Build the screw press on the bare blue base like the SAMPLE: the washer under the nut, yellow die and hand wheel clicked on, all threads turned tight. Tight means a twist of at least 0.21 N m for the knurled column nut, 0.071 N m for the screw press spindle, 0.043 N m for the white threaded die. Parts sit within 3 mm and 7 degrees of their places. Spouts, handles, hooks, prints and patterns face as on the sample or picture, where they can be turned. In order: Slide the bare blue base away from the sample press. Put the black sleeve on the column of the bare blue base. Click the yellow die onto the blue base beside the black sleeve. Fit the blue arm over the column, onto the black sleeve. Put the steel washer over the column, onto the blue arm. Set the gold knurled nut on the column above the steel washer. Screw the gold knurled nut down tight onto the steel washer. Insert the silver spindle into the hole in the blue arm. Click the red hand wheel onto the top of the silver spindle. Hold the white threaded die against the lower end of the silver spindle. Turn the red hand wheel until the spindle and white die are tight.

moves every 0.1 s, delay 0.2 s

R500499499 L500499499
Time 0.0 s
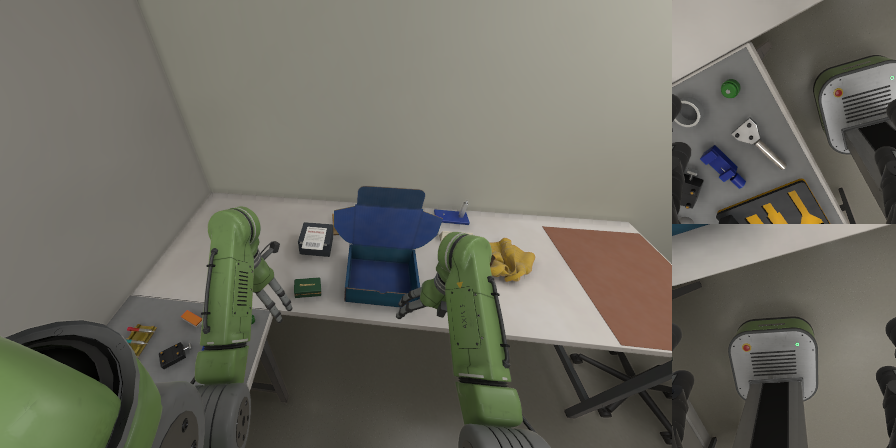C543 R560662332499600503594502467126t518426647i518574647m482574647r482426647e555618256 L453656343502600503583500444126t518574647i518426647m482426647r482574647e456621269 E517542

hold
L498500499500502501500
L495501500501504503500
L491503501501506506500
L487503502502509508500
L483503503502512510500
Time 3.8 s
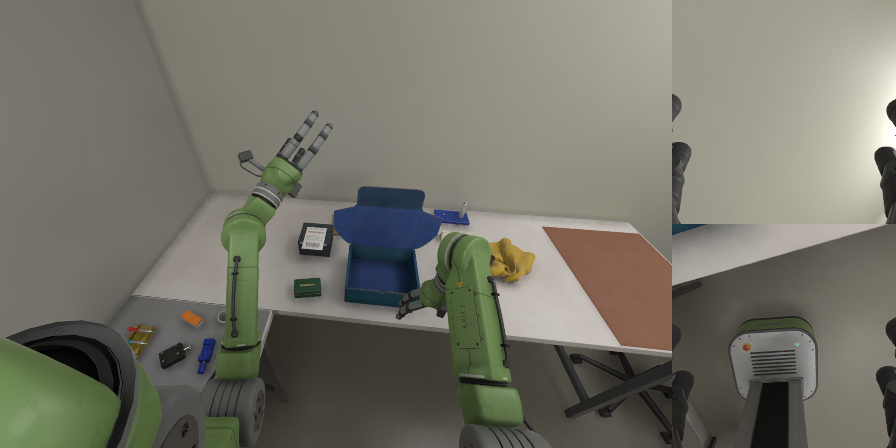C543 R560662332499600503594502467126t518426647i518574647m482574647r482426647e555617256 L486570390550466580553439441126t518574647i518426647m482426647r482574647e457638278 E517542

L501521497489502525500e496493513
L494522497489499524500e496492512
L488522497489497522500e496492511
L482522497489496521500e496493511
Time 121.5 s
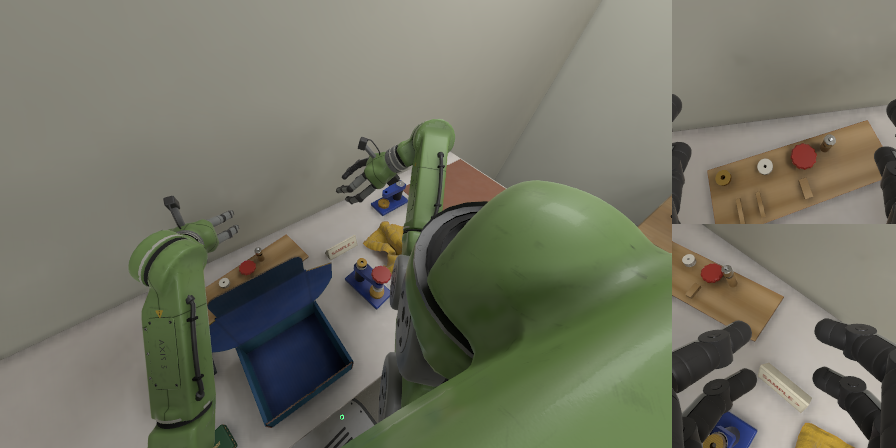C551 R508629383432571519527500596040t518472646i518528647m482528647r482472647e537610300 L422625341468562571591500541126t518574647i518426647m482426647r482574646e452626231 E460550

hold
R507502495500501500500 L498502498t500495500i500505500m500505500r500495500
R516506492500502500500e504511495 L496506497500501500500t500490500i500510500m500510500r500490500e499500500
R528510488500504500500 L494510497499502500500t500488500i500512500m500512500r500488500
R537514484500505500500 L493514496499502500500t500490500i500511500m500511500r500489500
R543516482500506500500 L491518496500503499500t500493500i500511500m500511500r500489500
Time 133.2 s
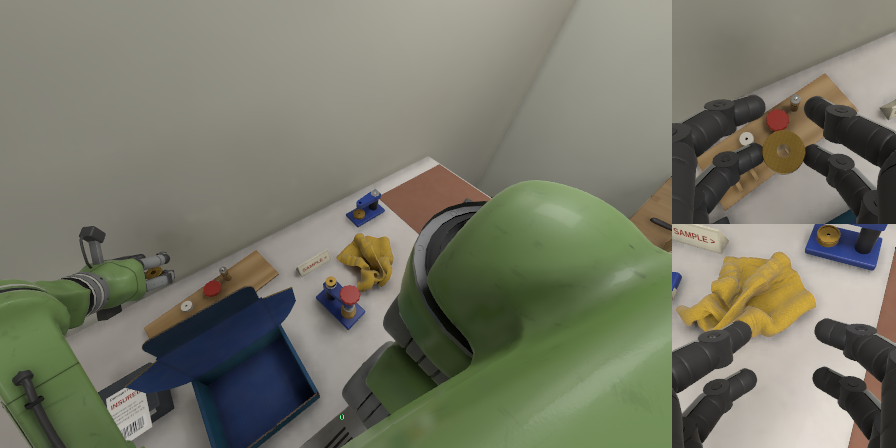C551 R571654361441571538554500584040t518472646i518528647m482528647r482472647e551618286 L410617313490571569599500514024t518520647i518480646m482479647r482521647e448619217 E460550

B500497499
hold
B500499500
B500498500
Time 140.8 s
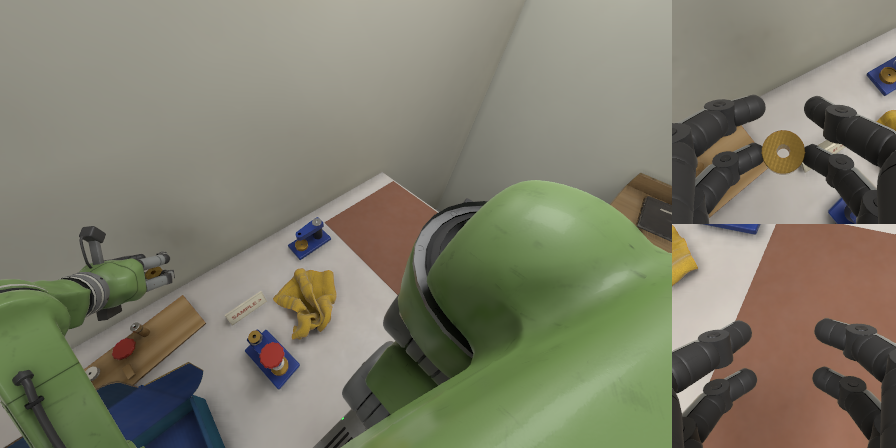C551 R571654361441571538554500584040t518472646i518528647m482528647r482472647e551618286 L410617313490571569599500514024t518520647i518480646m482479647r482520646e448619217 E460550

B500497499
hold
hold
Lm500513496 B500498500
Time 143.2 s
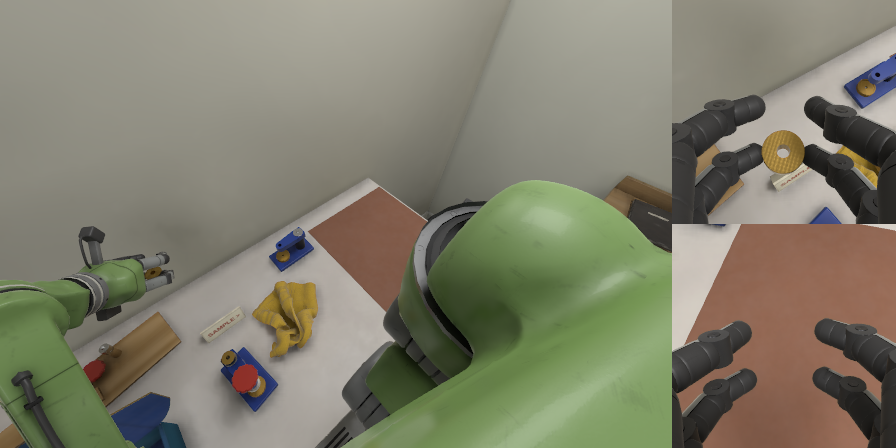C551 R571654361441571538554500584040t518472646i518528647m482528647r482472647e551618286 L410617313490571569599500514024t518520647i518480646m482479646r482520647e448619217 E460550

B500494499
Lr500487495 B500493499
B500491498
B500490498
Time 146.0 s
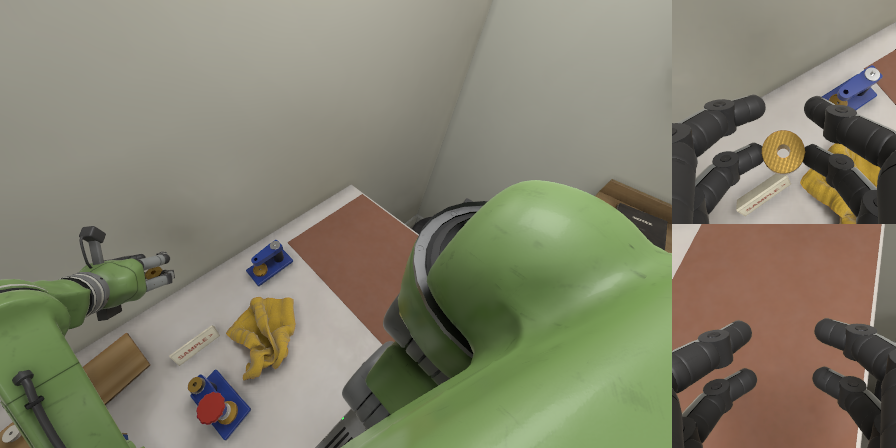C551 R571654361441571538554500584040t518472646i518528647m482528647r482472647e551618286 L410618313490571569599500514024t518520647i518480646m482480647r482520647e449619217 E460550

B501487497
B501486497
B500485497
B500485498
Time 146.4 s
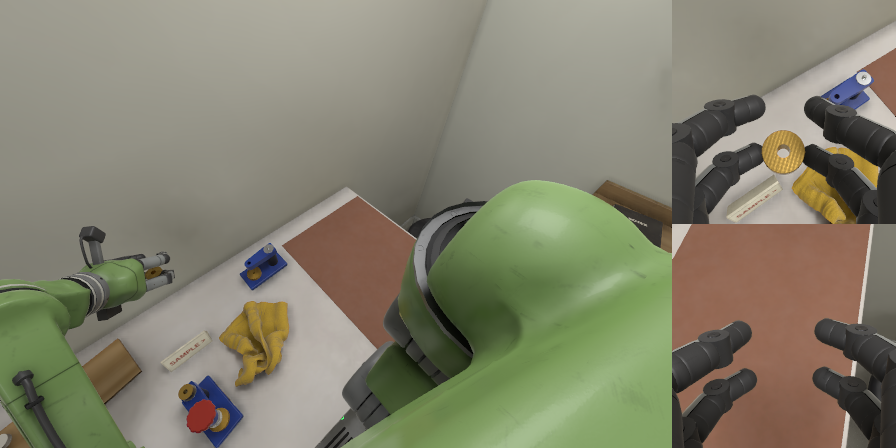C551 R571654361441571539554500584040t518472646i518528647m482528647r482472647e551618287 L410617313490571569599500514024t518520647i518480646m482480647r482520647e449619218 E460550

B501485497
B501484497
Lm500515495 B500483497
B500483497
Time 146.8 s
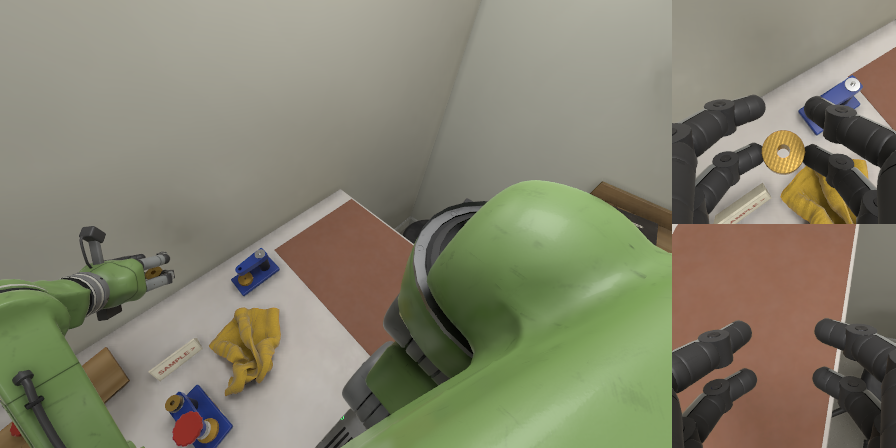C551 R571654361441571538554500584040t518472646i518528647m482528647r482472647e551618286 L410617313490571569599500514024t518520647i518480646m482480647r482520647e449619218 E460550

B501483497
B501483497
B500483497
Lm500514495 B500482496
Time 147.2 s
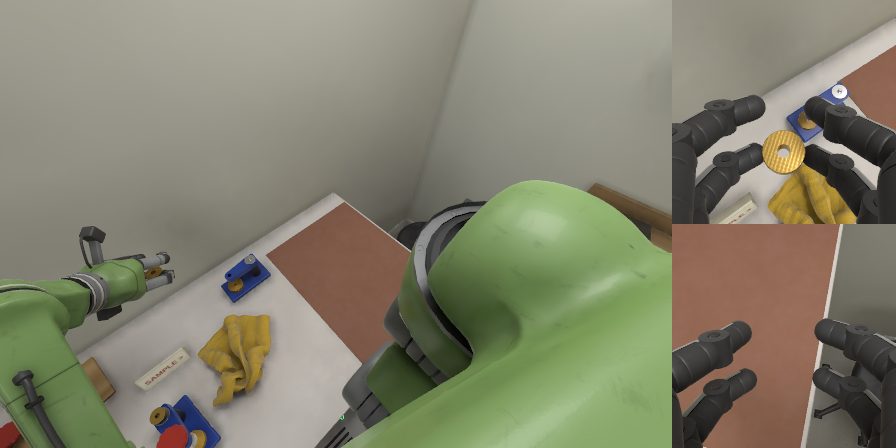C551 R571654361441571538554500584040t518472646i518528647m482528647r482472647e551618286 L410617313490571569599500514024t518520647i518480646m482480647r482521647e449619218 E460550

B501482496
B501482497
B500482497
B500482497
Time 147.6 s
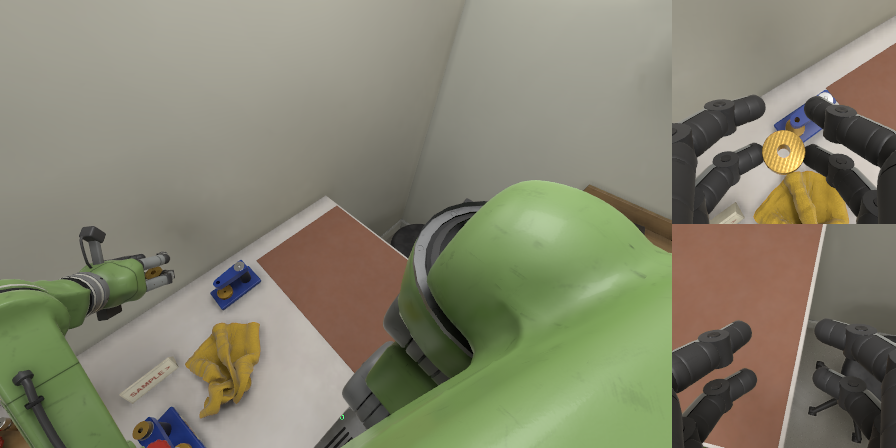C551 R571654361441571539554500584040t518472646i518528647m482528647r482472647e552618287 L410617313490571569599500514024t518520647i518480646m482480647r482521647e449619218 E460550

B501483497
Lr500486496 B501483497
B500484497
B500484497
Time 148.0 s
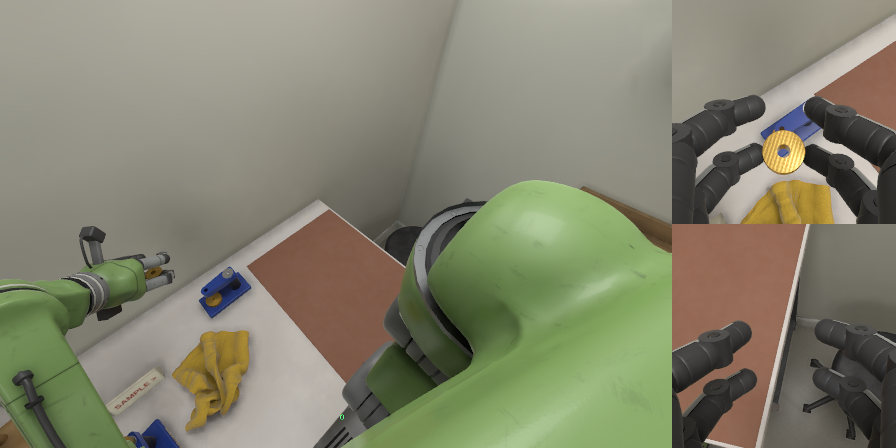C551 R571654361441571538554500584040t518472646i518528647m482528647r482472647e551618286 L410617313490571569599500514024t518520647i518480646m482480647r482521647e448619218 E460550

B501484497
Lr500486495 B501485497
B500486497
B500486497
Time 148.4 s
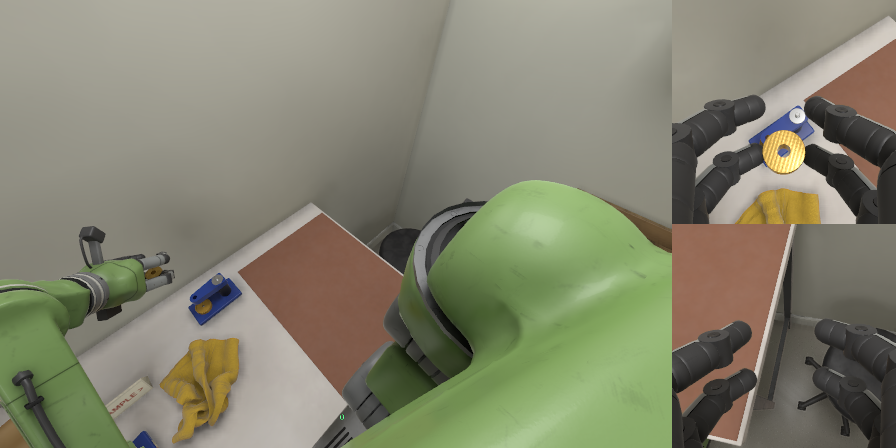C551 R571654361441571539554500584040t518472646i518528647m482528647r482472647e551618286 L410617313490571569599500514024t518520647i518480646m482480647r482521647e449619218 E460550

B500486498
B501488498
B501489498
B500490498
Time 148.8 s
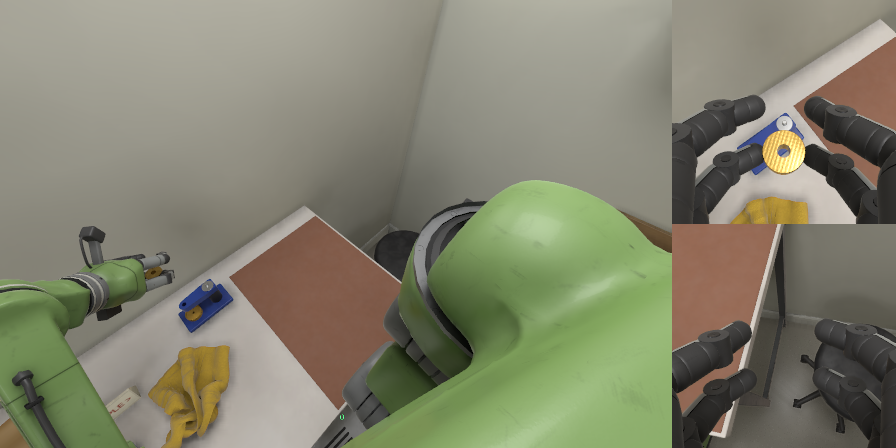C551 R571654361441571538554500584040t518472646i518528647m482528647r482472647e551618286 L410617313490571569599500514024t518520647i518480646m482480647r482521647e448619217 E460550

B500490498
B500491498
B500492498
B500493499
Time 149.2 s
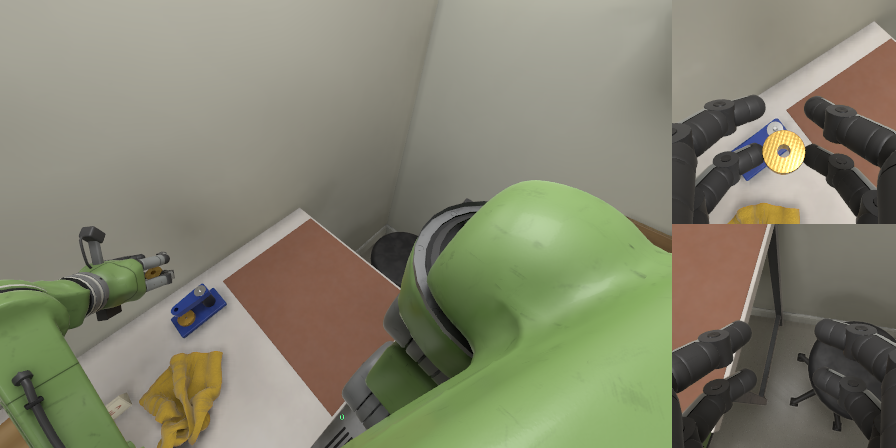C551 R571654361441571538554500584040t518472646i518528647m482528647r482472647e551618286 L410618313490571569599500514024t518520647i518480646m482480647r482521647e448619217 E460550

B501494499
B501496499
Lr500485494 B500497499
B500498500
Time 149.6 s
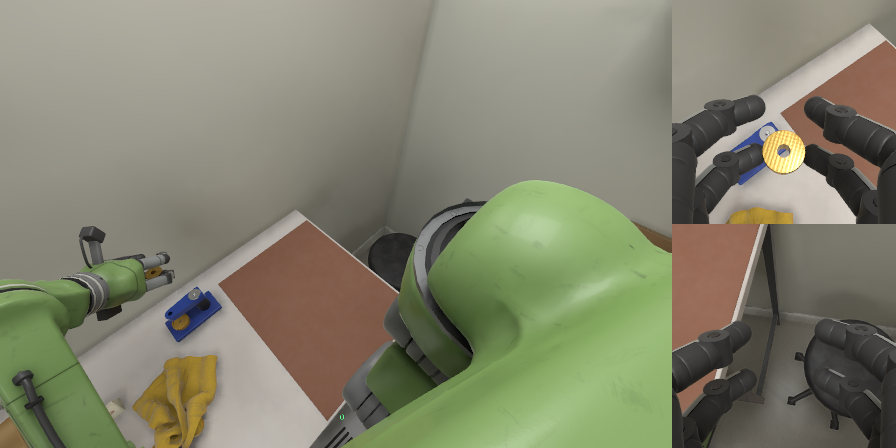C551 R571654361441571538554500584040t518472646i518528647m482528647r482472647e550618286 L410617313490571569599500514024t518520647i518480646m482480647r482521647e448619217 E460550

hold
hold
hold
Lr500486495
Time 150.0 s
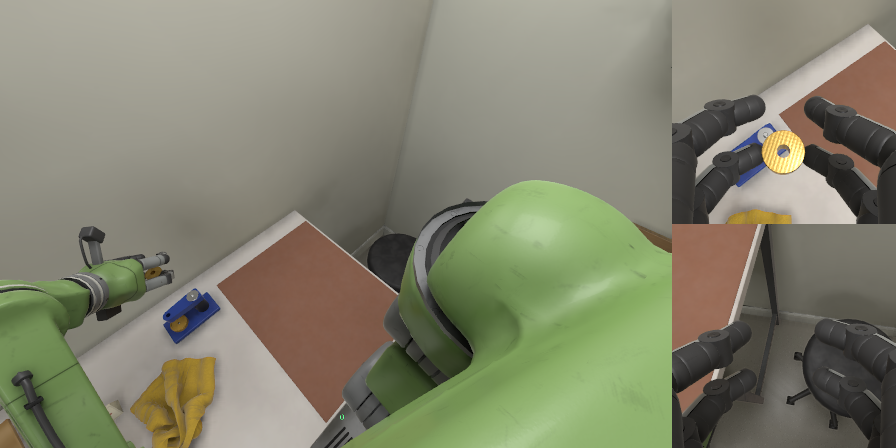C551 R571654361441571538554500584040t518472646i518528647m482528647r482472647e551618286 L410617313490571569599500514024t518520647i518480646m482480647r482520646e448619217 E460550

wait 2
E506500
E525501
E554501
E587501
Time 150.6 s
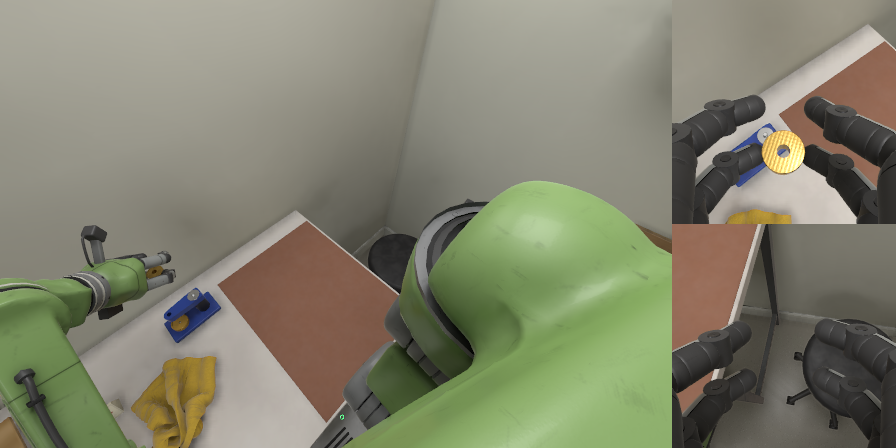C551 R575654359442571540557500582040t518472646i518528647m482528647r482472647e552618284 L413617316492571570599500511024t518520647i518480646m482480647r482520646e448619219 E462550

E617501
E640502
E653502
E656502
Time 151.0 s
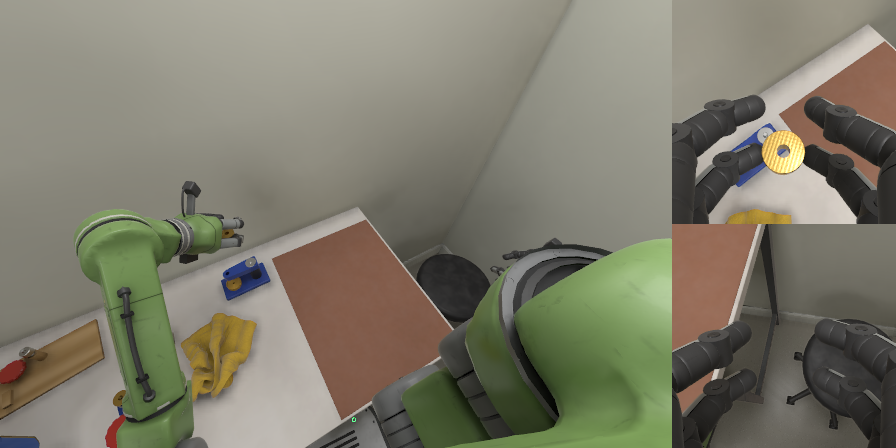C551 R623654315464571561586500550040t518472646i518528647m482528647r482472647e572618257 L458617345522571567595500468024t518520647i518480646m482480647r482520646e449619242 E487551

E649502
E633502
Lr500486496 E608502
E575501
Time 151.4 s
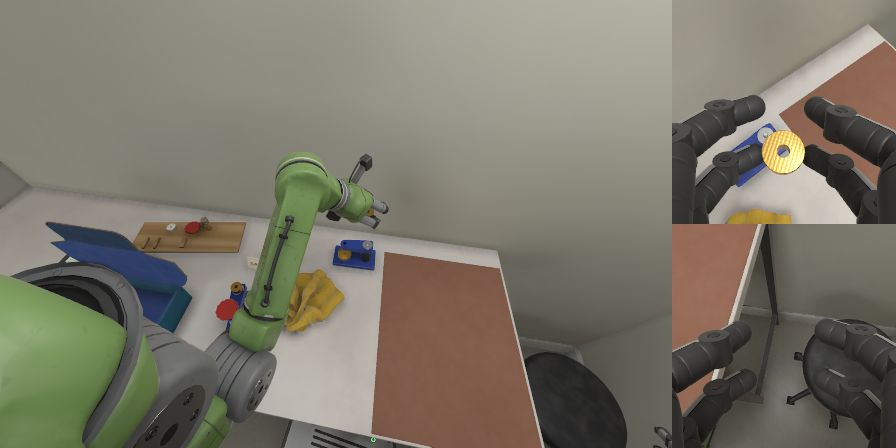C551 R651653224508571570599500488040t518472646i518528647m482528647r482472647e575618209 L538617347558571540557500418024t518520647i518480646m482480647r482520646e468619271 E524551

hold
hold
hold
hold
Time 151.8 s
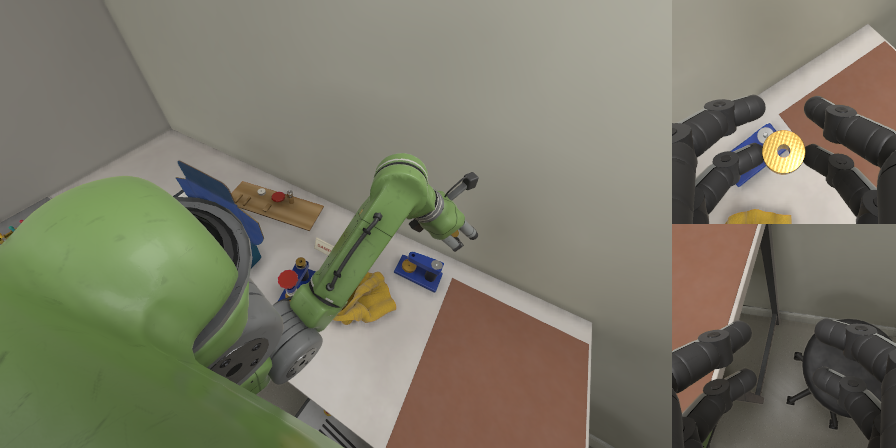C552 R646653186526571566593500464040t518472646i518528647m482528647r482472647e568618191 L567617334566571524534500406024t518520647i518480646m482480647r482521647e480619278 E539551

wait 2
Lr500485495
L499496500
L500488501e506497506
Re500499500 L503491503e511503509
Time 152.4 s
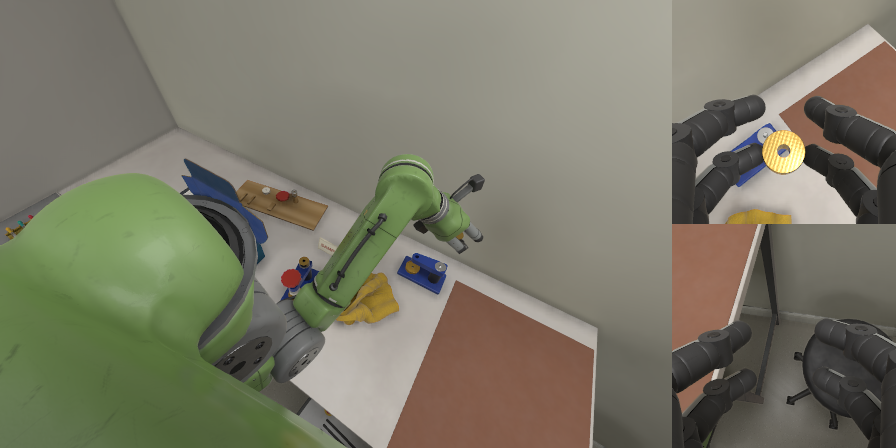C552 R645653186526571566593500463040t518472646i518528647m482528647r482472647e568618191 L567617334566571524533500406024t518520647i518480646m482480647r482521647e481619278 E539551

L510514507500498500500
L517537511500497500500
L518547513
L517549512500498500500
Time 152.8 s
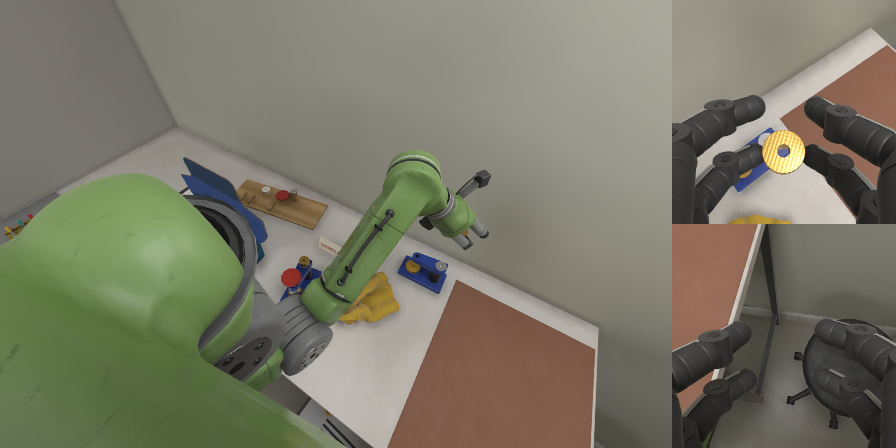C552 R645652185526571565593500463040t518472646i518528647m482528647r482472647e568617191 L572621337565572525535500406024t518520647i518480646m482480647r482520647e484621281 E539551

L517550512500497499500
L518550511500497499500
L517551511501497499500
L516549511
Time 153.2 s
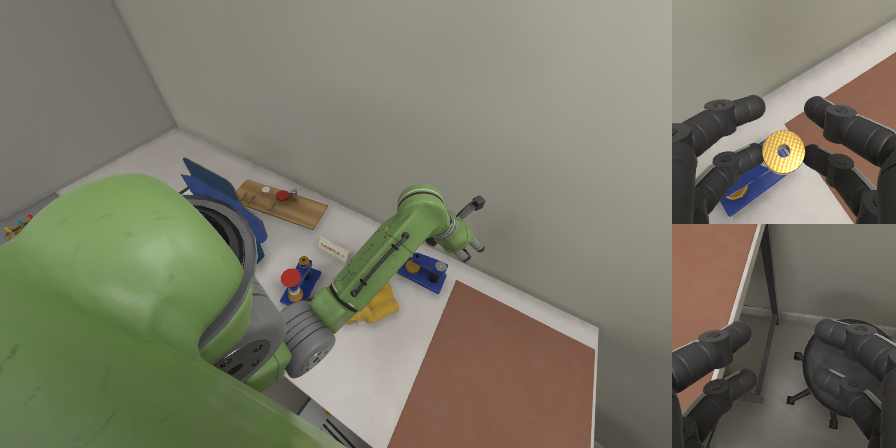C552 R645652185526571565593500463040t518472646i518528647m482528647r482472647e568617191 L580642342564572526538499408024t518520647i518480646m482480647r482520647e485628281 E539551

L515544510501498500500
L513537509500498500500
L508527507500498499500r500485494
L504516504m500513495
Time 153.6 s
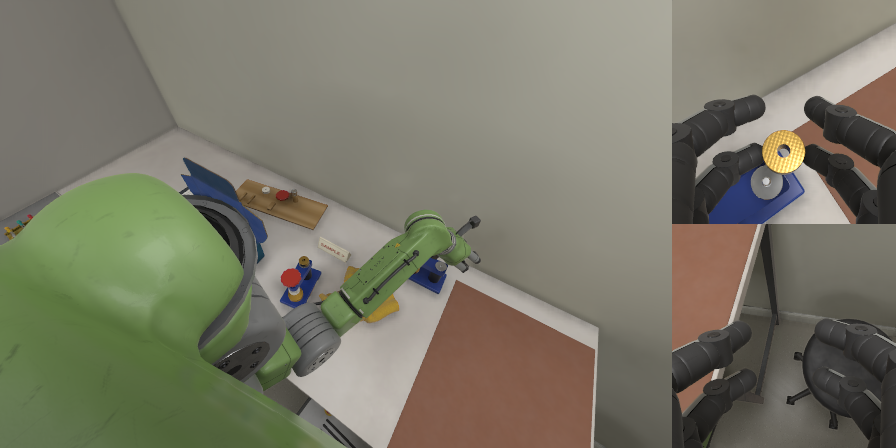C552 R645652185526571565593500463040t518472646i518528647m482528647r482472647e568617191 L588661346563572529541500409024t518520647i518480646m482480647r482520647e488632282 E539551

L500506501
Lm500514495
Lr500486495
L499500500
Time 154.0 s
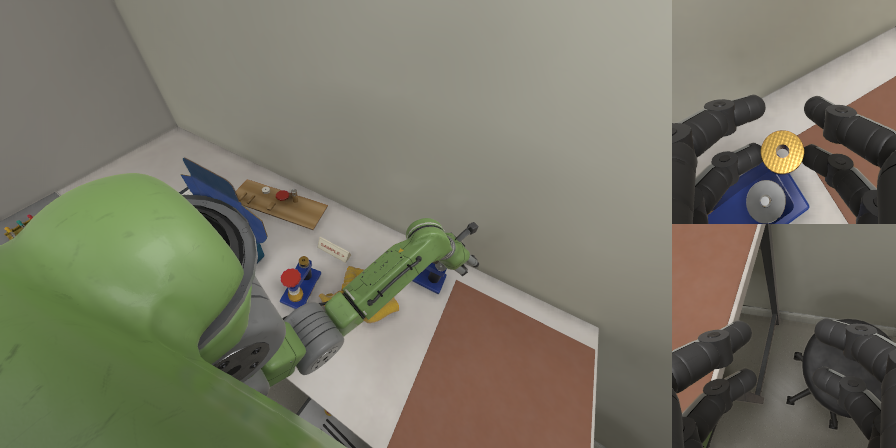C552 R645652185526571566593500463040t518472646i518528647m482528647r482472647e568617191 L589666347564571529542500409024t518520647i518480646m482479647r482520646e488633283 E539551

L499500500
L496500500
L490500499
L483500498m500515495r500487496
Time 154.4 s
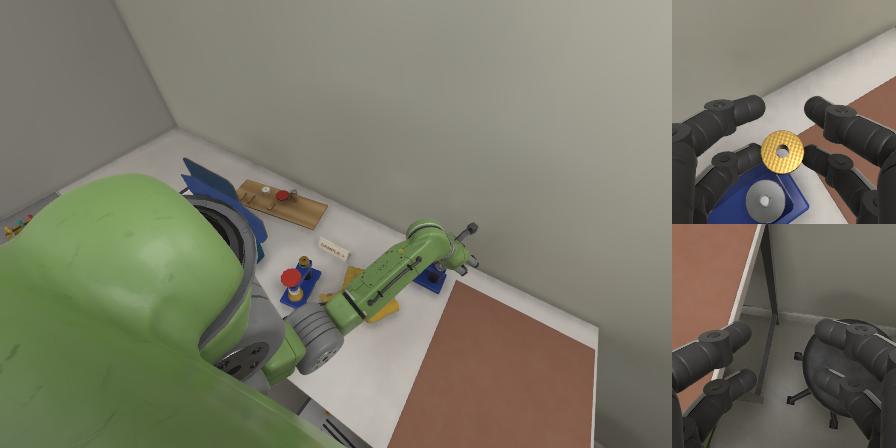C552 R645652185526571566593500463040t518472646i518528647m482528647r482472647e568617191 L589666348564571529542500409024t518520647i518480646m482479647r482520646e488633283 E539551

L479501498
L480503498
L486505499
L492506500m500515495
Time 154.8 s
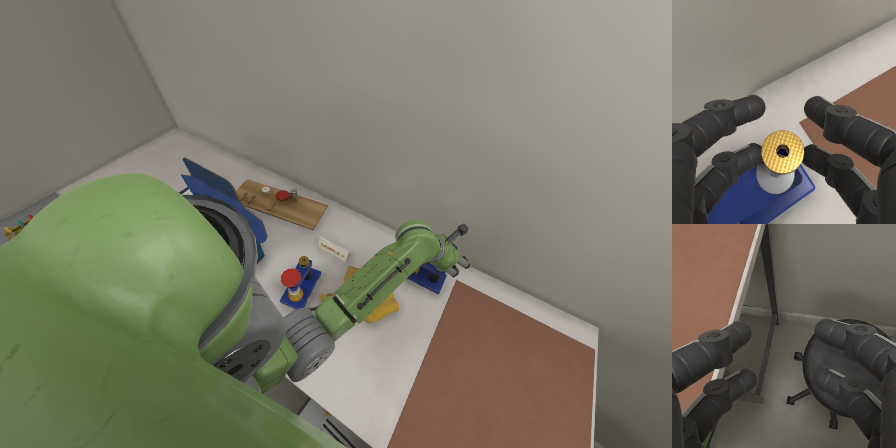C552 R645652185526571566593500463040t518472646i518528647m482528647r482472647e568617191 L581667347564571529542500409024t518520647i518480646m482479646r482520646e483635280 E539551

L497507500
L499507500
hold
hold
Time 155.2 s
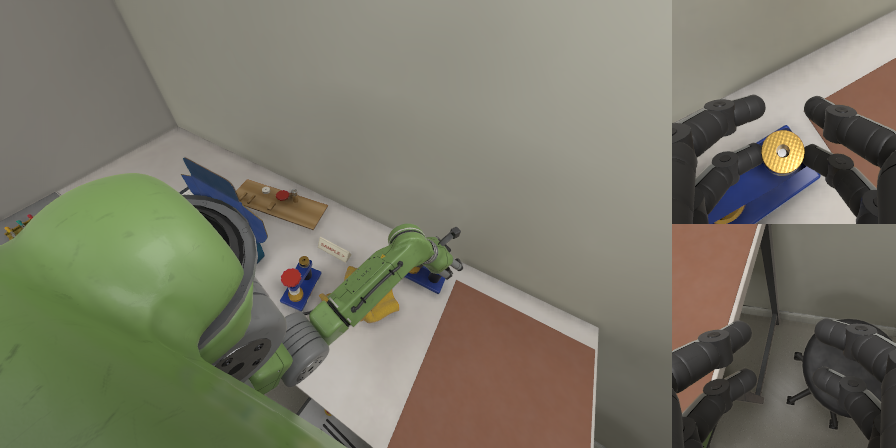C552 R645652185526571566593500463040t518472646i518528647m482528647r482472647e568617191 L580670347564571529542500409024t518520647i518480646m482479646r482520646e482635279 E539551

hold
Ri500501500m500501500r500499500 Lt500504500i500495500m500511496r500492496
Lt500508500i500492500m500506497r500497497
Lm500504497r500499497
Li500495500m500503497r500500498
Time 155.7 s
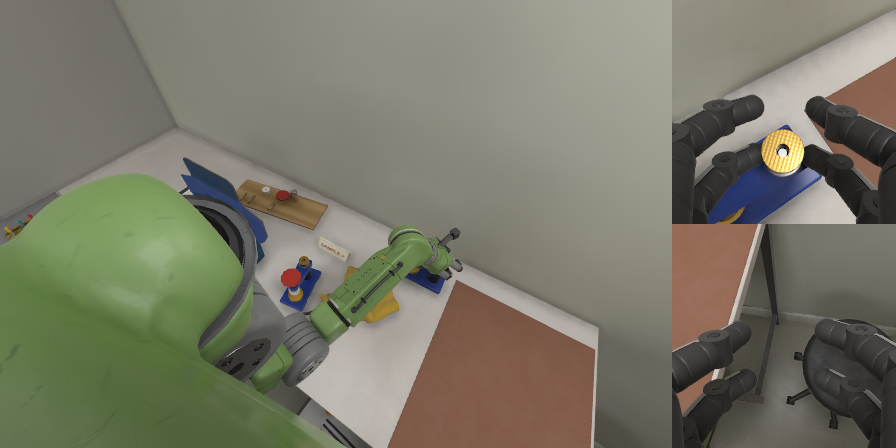C552 R645652185526571565593500463040t518472646i518528647m482528647r482472647e568617190 L580670347564571529542500409032t518524647i518476646m482479646r482520646e482636279 E539551

Lm500502498r500501499
Lm500501499r500502500
Lm500500499r500503501
Lm500499500r500505502
L499496500m500498500r500506502
L499488500m500497501
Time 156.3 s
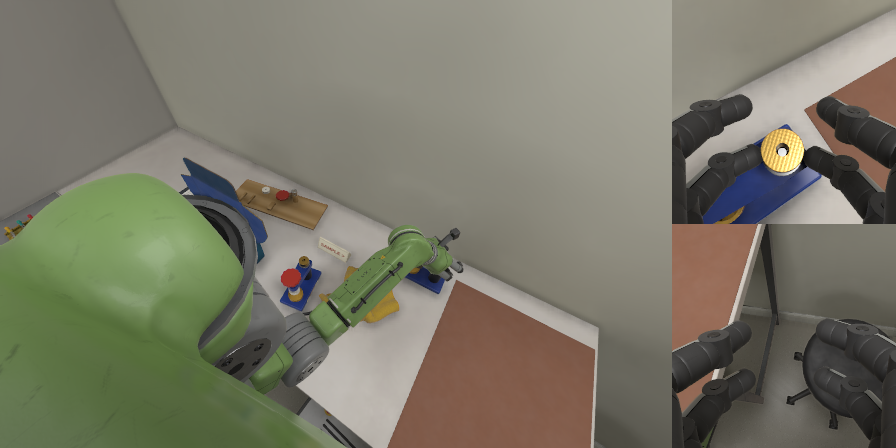C552 R645652185526571566593500463040t518472646i518529647m482529647r482471647e568617191 L580670347564571529542500409041t518528647i518472646m482477645r482523645e482636279 E539551

L497480500t500504500i500496500m500492501r500506501
L495474502500502500500t500510500i500491500m500487502r500510500
L490479505500508500500t500514500i500486500m500483501r500515500
L483494510501518498500t500517500i500483500m500481501r500518500
